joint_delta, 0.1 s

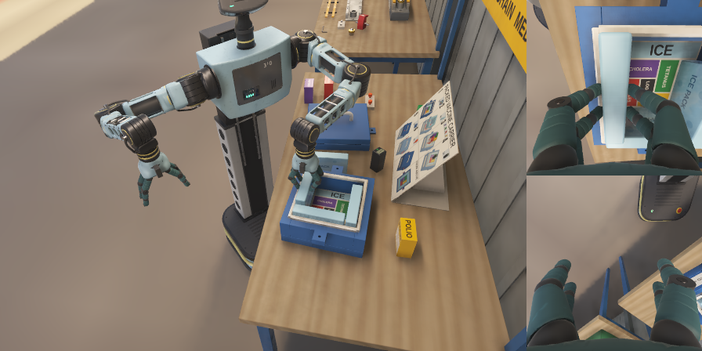R joints -63 72 83 121 93 -110 -76, 307 -467 262, 0 0 -100, 0 100 0, 112, tips 19 -66 131, 19 66 131, -19 66 131, -19 -66 131. L joints 84 7 -91 83 -96 88 115, 450 -45 141, 0 0 -100, 77 63 0, 28, tips 19 23 131, 19 -22 131, -19 -21 131, -19 23 131. Torso joints 717. Base. Camera 1110 -527 991, -64 32 -70, 52 85 -10

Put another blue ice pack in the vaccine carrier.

R500499500502500500501500 L489501491502490488502485t500486496i500522491m500523491r500477491 B500500500
